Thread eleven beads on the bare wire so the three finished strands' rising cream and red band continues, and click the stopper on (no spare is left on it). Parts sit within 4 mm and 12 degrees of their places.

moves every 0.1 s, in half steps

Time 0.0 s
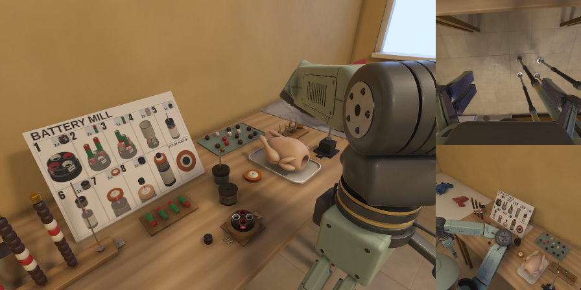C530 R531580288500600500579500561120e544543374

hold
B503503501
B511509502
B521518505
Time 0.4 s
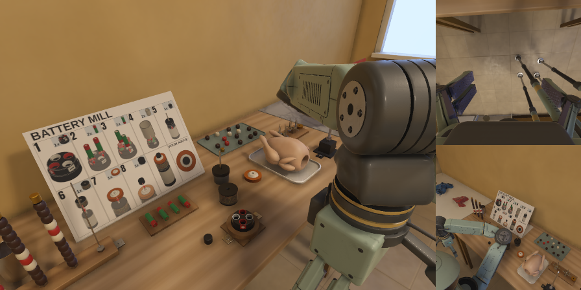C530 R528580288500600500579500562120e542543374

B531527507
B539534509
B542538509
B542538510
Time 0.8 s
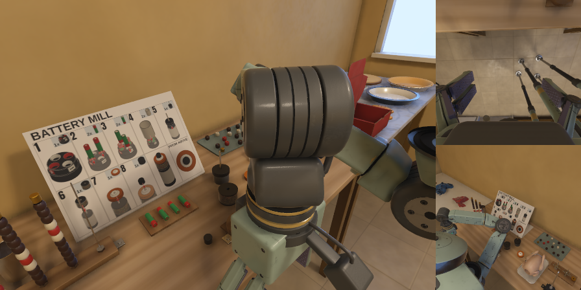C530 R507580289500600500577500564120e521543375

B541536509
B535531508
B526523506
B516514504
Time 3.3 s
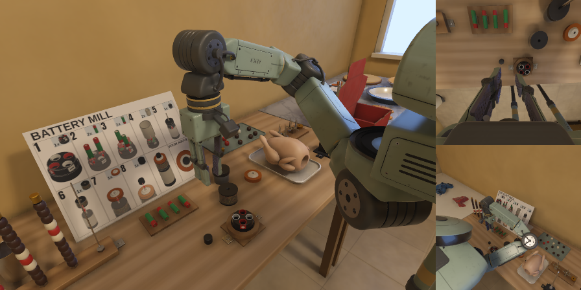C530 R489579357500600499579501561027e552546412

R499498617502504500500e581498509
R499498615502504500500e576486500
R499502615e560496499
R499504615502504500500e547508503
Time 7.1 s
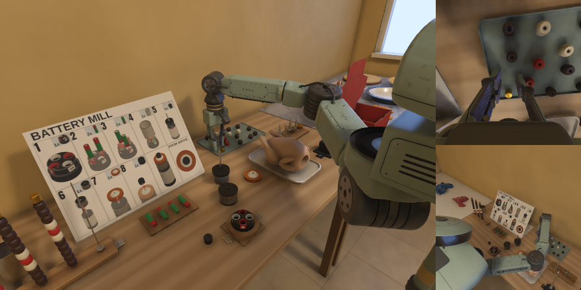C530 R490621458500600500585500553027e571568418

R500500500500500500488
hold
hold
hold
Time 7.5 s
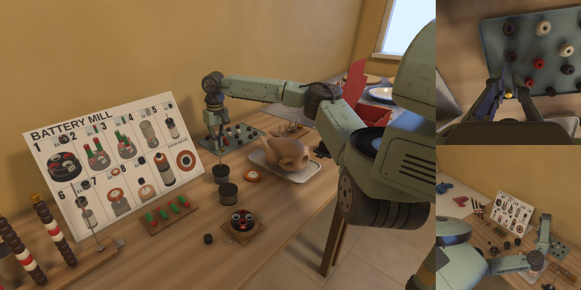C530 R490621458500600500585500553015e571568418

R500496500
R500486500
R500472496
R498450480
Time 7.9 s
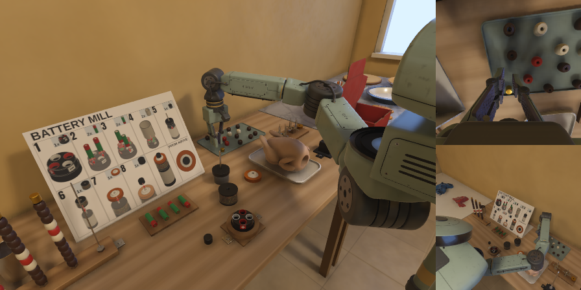C530 R490617458500600500585500552015e571566418

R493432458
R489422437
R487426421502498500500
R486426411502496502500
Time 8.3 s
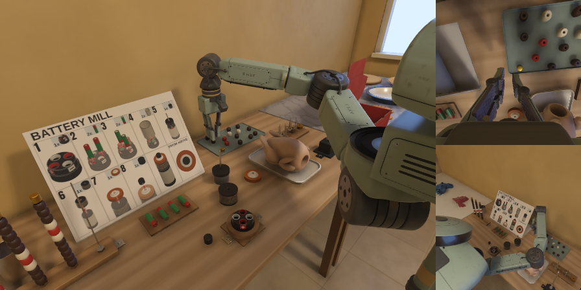C530 R488602444499600501585500553015e573558417

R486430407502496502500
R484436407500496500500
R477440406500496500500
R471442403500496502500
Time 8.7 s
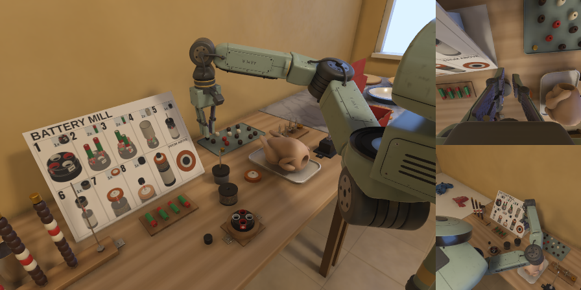C530 R484589425499600503583499556015e573550414

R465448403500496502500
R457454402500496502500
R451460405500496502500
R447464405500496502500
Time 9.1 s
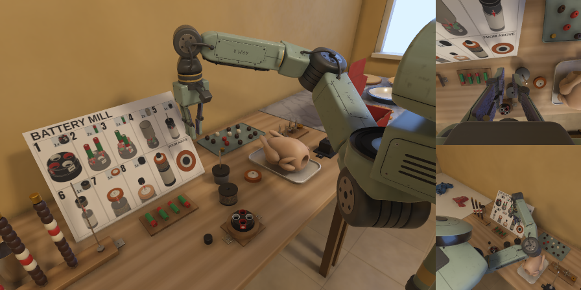C530 R475579405497600504582500558015e565543412

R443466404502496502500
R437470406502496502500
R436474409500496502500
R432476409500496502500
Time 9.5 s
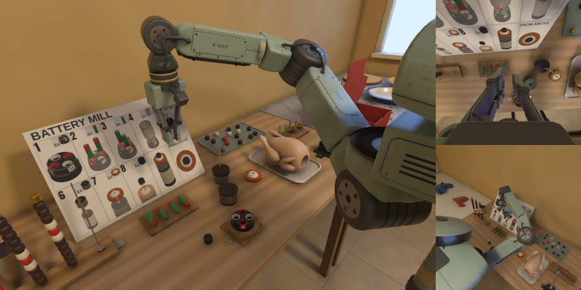C530 R462573386496600505580500560015e550537408

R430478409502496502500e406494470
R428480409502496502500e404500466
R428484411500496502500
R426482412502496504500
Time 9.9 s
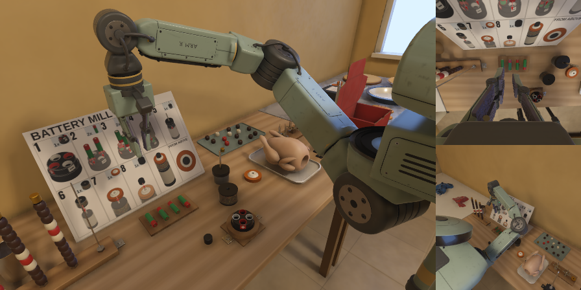C530 R446569368495600507578500562015e530535400

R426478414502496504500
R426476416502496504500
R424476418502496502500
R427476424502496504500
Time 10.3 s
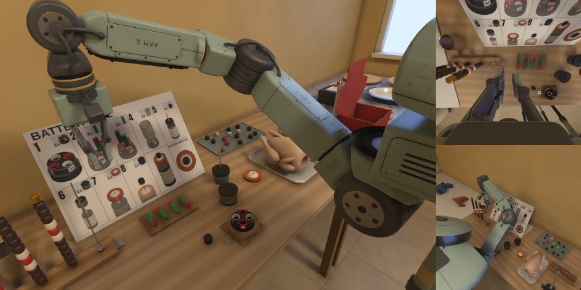C530 R431564350494599508577499564015e513532386

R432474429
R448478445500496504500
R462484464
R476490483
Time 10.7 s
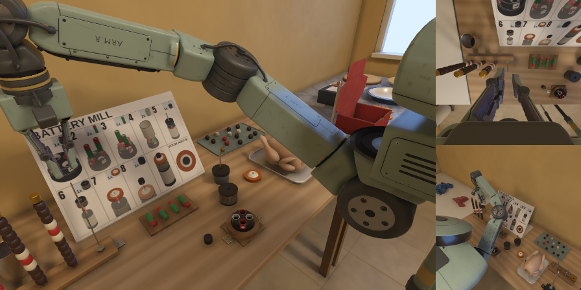C530 R421560340493599509575500566015e502531373

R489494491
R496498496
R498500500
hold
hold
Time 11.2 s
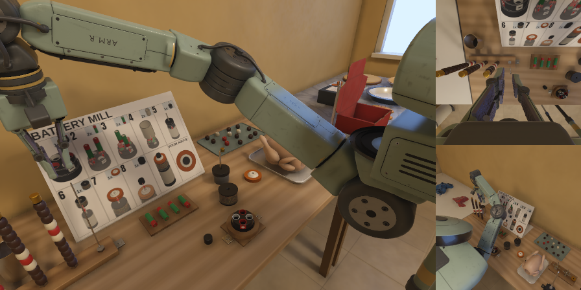C530 R420560339492599509575500566015e501531371

hold
R509502509500500500512
R521506522
R539512544
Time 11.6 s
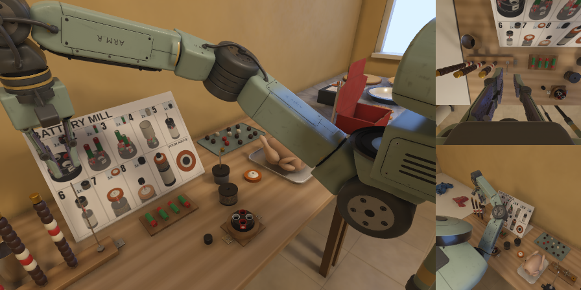C530 R422561342492599509575500566024e502531374

R557518564498500498500
R571524579
R576524582498500496500
R580526586
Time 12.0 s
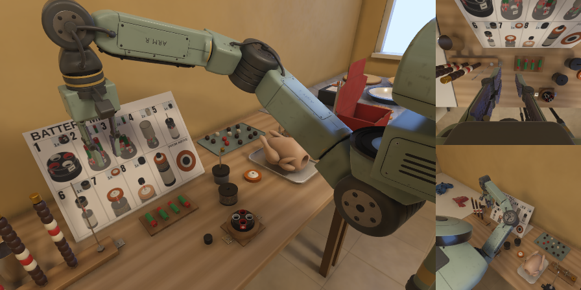C530 R437565358493599508575500566027e516533389

R582524585498500496500
R580526588
R578524586498500496500
R580524586
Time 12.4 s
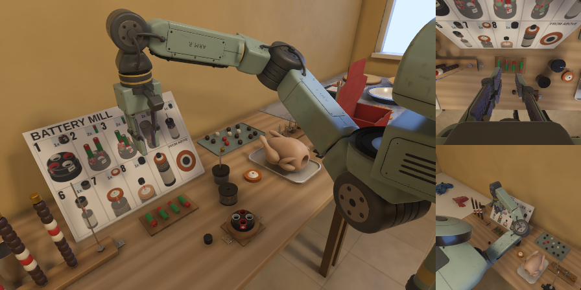C530 R454570375494600506575501566027e535537403

R582524585498500496500e593522542
R580524584
R582524584
R580524584498500496500
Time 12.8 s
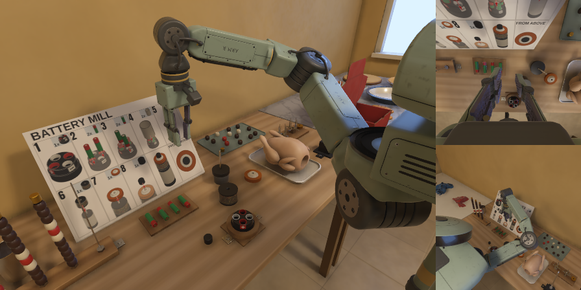C530 R471575392495600505575501566027e554542411

R578526588
R562532592
R547542597500500496500e561520507
R529550601498500496500e544502499
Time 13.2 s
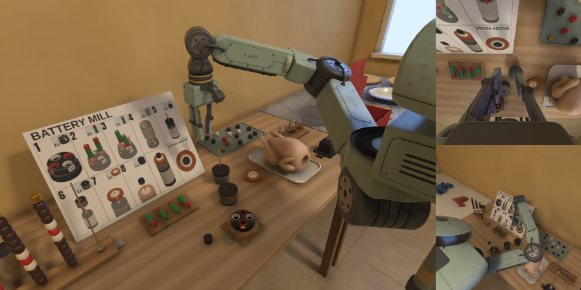C530 R483583412497600503575500566027e570549414

R522554604
R514556605500500498500
R509558604500500498500
R503558602500500498500
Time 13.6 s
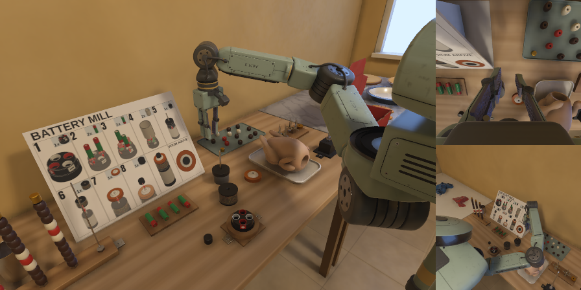C530 R486594433498600502575500566027e574554415

R502560604
R497560603500500498500
R495560601
R492556593
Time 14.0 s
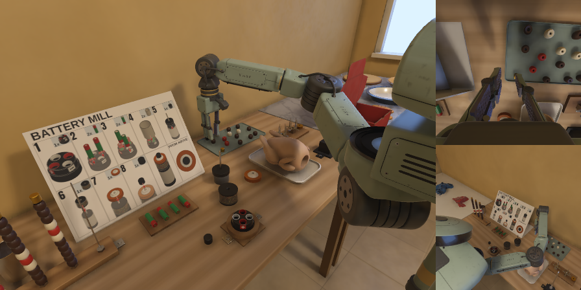C530 R487607454499600500575500566027e569561417

R494552587500500500500
R494542571
R494532551
R495518529502500500500
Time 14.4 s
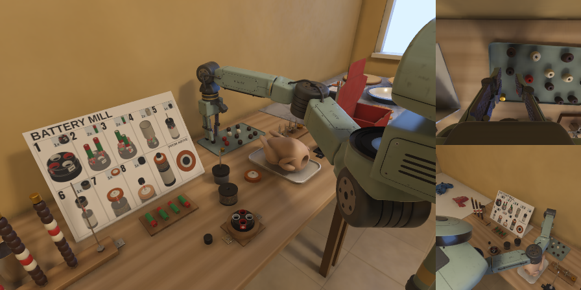C530 R486615468500600499575501566027e561566418

R496508515
hold
hold
hold
R500500500
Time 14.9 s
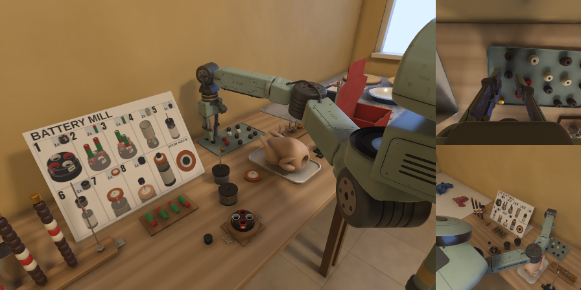C530 R486616469500600500575500566027e560566418

hold
R500506500
R500514500
R500522498
R500526498
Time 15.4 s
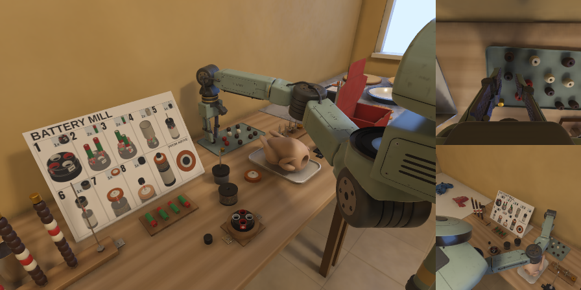C530 R486618469500600500575500566027e560567418

R500522500
R500514500
hold
hold
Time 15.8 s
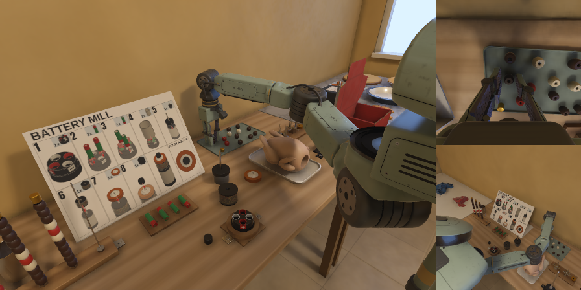C530 R486621468500600500575500566027e561569419

hold
R500500500500500500488
hold
hold
hold
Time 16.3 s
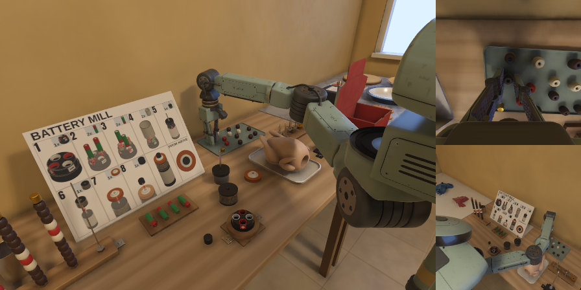C530 R486621468500600500575500566018e561569419

hold
hold
R500492500
R500482500
R499460492
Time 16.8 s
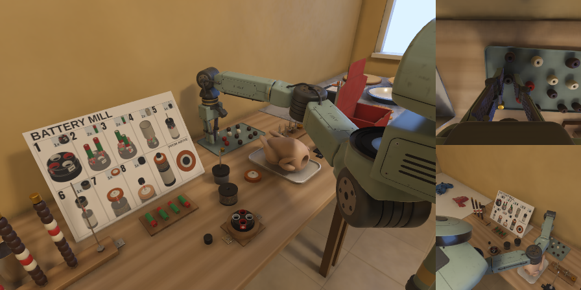C530 R486619468500600500575500566018e561568419

R497438474
R495422454
R495416434
R494418426502500500500
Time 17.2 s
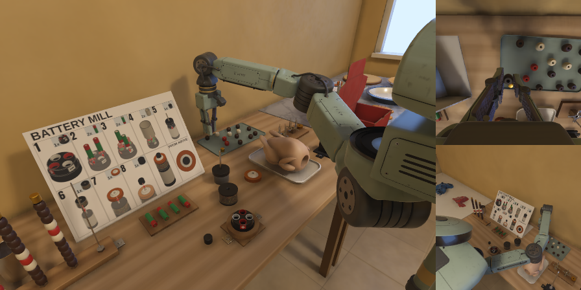C530 R485603458500600501575500566018e563561417

R491420420502500502500
R491422417
R491424415
R488428413500500502500
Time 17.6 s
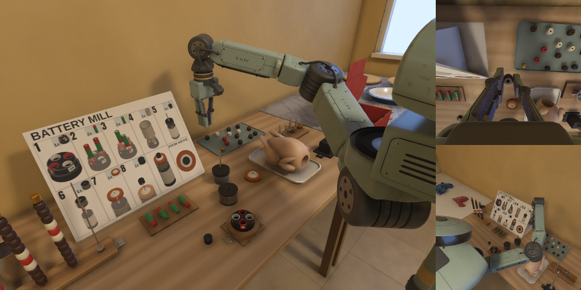C530 R482587441499600502575500566018e567552415

R484430409
R478436410
R470442407500500500500
R463450403500500502500
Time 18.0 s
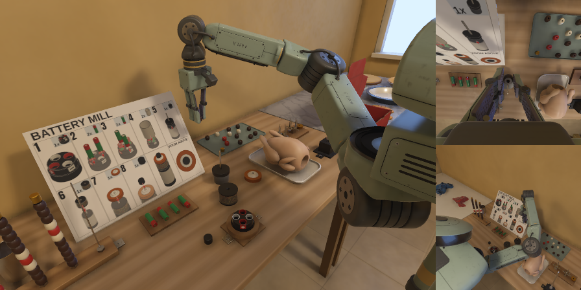C530 R477574422497600504575500566018e564544412

R457456402502500502500
R449468405
R439476404500500502500
R436488409
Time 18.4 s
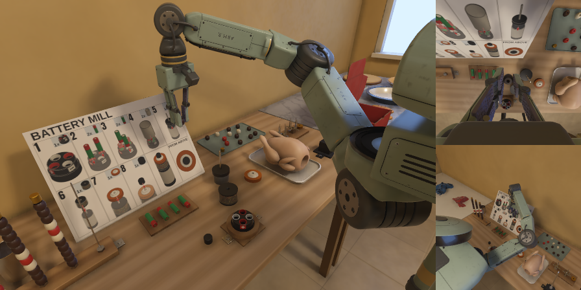C530 R466568402496600505575500566018e554538409

R434496411500500502500
R430498409502500502500
R430494409502500504500
R432492409
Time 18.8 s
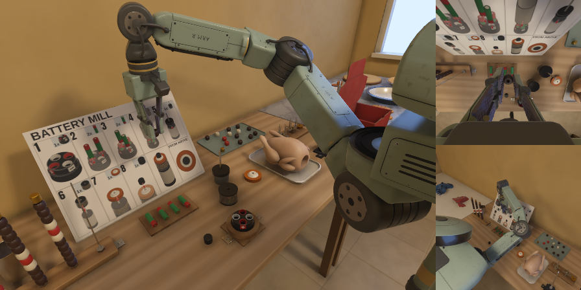C530 R451567384495600506575499566018e539534403

R434490411500500504500
R434488409e415502457
R436488409502500502500e414506453
R435486405502500502500
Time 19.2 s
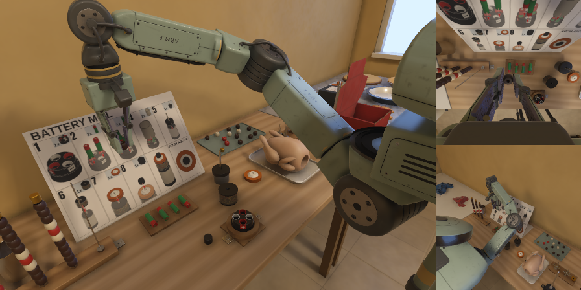C530 R437564365494600507575499566018e522534394

R437484406502500504500
R442484410
R444484416
R454486431502500502500
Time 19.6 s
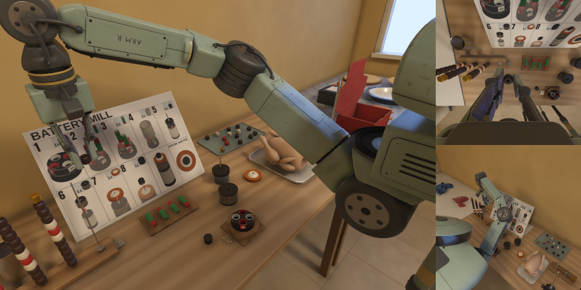C530 R425561347493599508575500566018e507532381

R464488446502500504500
R478492464
R488496483
R495500492
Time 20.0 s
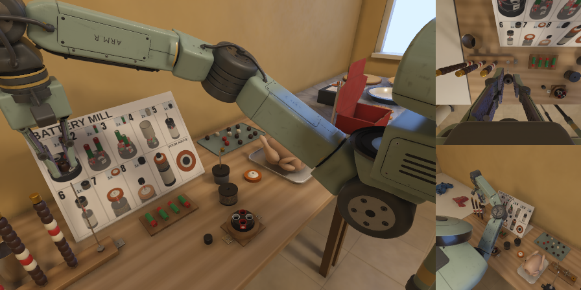C530 R421560340492599509575500566018e501531372

hold
R500500500
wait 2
R500512500496500496500
R498524500491500491500
